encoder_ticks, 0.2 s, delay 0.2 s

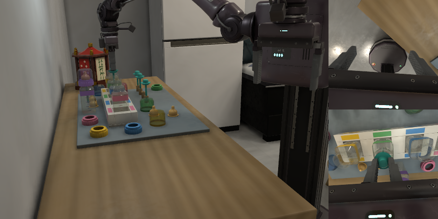R joints -1 131 -25 83 -69 43 -61, 344 -628 176, 0 0 -100, 60 80 0, 21. L joints 140 17 -125 90 -75 47 154, 501 103 230, 0 0 -100, 0 -100 0, 110. Torso joints 573. Base. Camera 1180 332 384, -73 -61 -30, -63 77 -3
2035,3533,1767,2995,1262,2541,1359,21,3639,2246,628,3072,1199,2580,3801,110,573,0,0,2048

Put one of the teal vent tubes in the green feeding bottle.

2038,3514,1762,3006,1275,2517,1371,15,3639,2246,628,3072,1199,2580,3801,110,573,0,0,2048
